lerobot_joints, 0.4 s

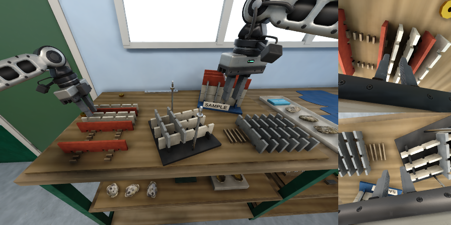R joints 116 27 -95 80 -68 101 -148, 479 -126 1048, 0 0 -100, -36 93 0, 24. L joints 96 71 -85 86 102 -95 -60, 452 399 944, 5 -21 -98, 98 22 0, 24. Torso joints 323. Base. Head 10 36. Camera 127 15 1213, 80 14 -58, 17 -99 0
{"right_j1.pos": 116.0, "right_j2.pos": 27.4, "right_j3.pos": -95.2, "right_j4.pos": 79.9, "right_j5.pos": -68.2, "right_j6.pos": 100.6, "right_j7.pos": -147.8, "right_grip.pos": 22, "left_j1.pos": 96.1, "left_j2.pos": 71.0, "left_j3.pos": -84.7, "left_j4.pos": 86.1, "left_j5.pos": 102.1, "left_j6.pos": -95.2, "left_j7.pos": -60.5, "left_grip.pos": 22, "t1.pos": 323.4, "forward.pos": 0.0, "left.pos": 0.0, "turn_left.pos": 0.0, "pan.pos": 9.6, "tilt.pos": 35.5}

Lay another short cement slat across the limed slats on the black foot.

{"right_j1.pos": 112.7, "right_j2.pos": 35.7, "right_j3.pos": -97.8, "right_j4.pos": 76.2, "right_j5.pos": -73.2, "right_j6.pos": 99.6, "right_j7.pos": -155.8, "right_grip.pos": 22, "left_j1.pos": 96.1, "left_j2.pos": 71.0, "left_j3.pos": -84.7, "left_j4.pos": 86.1, "left_j5.pos": 102.1, "left_j6.pos": -95.3, "left_j7.pos": -60.4, "left_grip.pos": 22, "t1.pos": 322.7, "forward.pos": 0.0, "left.pos": 0.1, "turn_left.pos": 0.0, "pan.pos": 9.5, "tilt.pos": 35.5}
